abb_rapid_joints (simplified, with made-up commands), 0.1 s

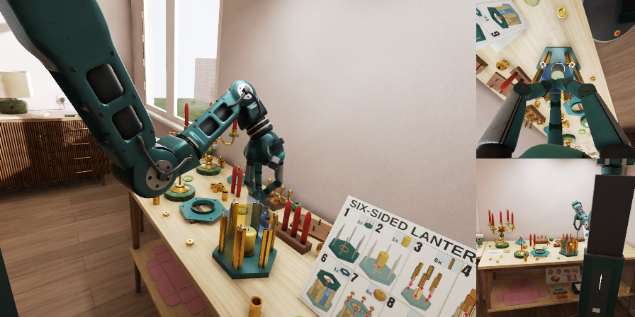R joints -36 18 105 -40 -102 -124, 452 185 260, 5 1 -100, -81 58 -3, 0, tips 0 -6 151, 6 3 152, -9 5 152. Torso joints 832. Base. Camera 241 -347 544, 25 91 -33, 97 -23 9
MoveAbsJ [-36.3,18.1,105.5,-39.7,-102.3,-123.7], v10, fine, tool0;
g_MoveTo 0.0;
Set_thumb [0.0,-6.3,151.2];
Set_index [5.5,3.2,151.8];
Set_middle [-9.1,5.3,152.1];
Set_torso [832.1];
Set_base [0.0,0.0,0.0];

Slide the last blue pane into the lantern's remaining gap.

MoveAbsJ [-36.3,17.9,105.4,-39.6,-102.2,-123.6], v20, fine, tool0;
g_MoveTo 19.2;
Set_thumb [0.0,12.7,139.1];
Set_index [-18.8,-11.4,131.6];
Set_middle [17.0,-10.2,132.6];
